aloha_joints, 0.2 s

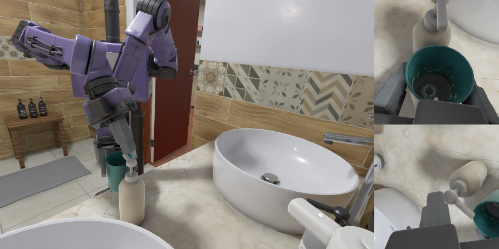R joints 105 -14 67 44 107 61 -131, 618 188 213, 26 44 -86, -19 -85 -49, 0. L joints 132 -6 25 115 45 62 -45, 546 147 108, 72 32 -62, 42 -91 2, 70. Torso joints 709. Camera 1003 278 413, -94 9 -34, 6 99 8
[2.307, -0.102, 0.445, 2.011, 0.781, 1.080, -0.786, 0.74, 1.825, -0.238, 1.165, 0.761, 1.867, 1.072, -2.283, 0.00, 0.709]

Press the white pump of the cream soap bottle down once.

[2.307, -0.102, 0.445, 2.011, 0.781, 1.081, -0.786, 0.71, 1.818, -0.235, 1.166, 0.762, 1.866, 1.061, -2.282, 0.00, 0.709]
